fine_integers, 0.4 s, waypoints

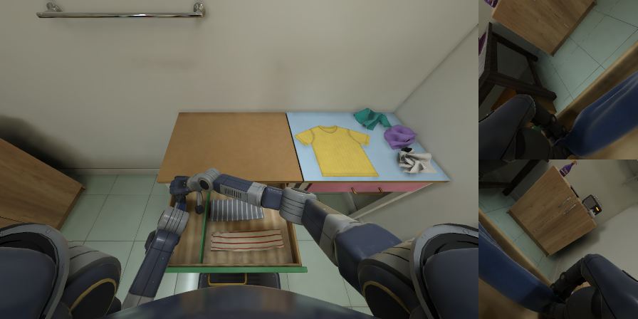R 401 266 766, 22 24 -95, -6 97 24, 0, tips 15 38 125, 25 51 126, 6 52 125, -10 43 56, -22 42 51. L 189 268 767, -22 -14 -97, 3 -99 13, 0, tips 15 -36 125, 24 -51 126, 6 -51 125, -10 -43 56, -22 -42 51. Base. Head 0 54. Camera 105 2 1448, 58 0 -81, 0 -100 0
40149,26636,76604,-472,28949,3572,0,1534,3755,12539,2465,5140,12578,616,5230,12546,-1014,4277,5598,-2181,4152,5099,18870,26819,76693,29850,299,-3310,26,1468,-3587,12514,2432,-5079,12588,610,-5146,12528,-1001,-4282,5602,-2167,-4177,5122,0,0,0,16,9508

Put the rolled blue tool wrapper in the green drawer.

40233,25788,72780,-456,28912,3608,0,1605,5395,11977,2271,4495,12350,557,4518,12190,-1026,4301,5563,-2142,4151,5101,18885,26080,72841,29842,317,-3307,0,1636,-5054,12044,2202,-4343,12314,578,-4587,12303,-1013,-4309,5574,-2117,-4142,5147,-2,-2,1,-8,9508
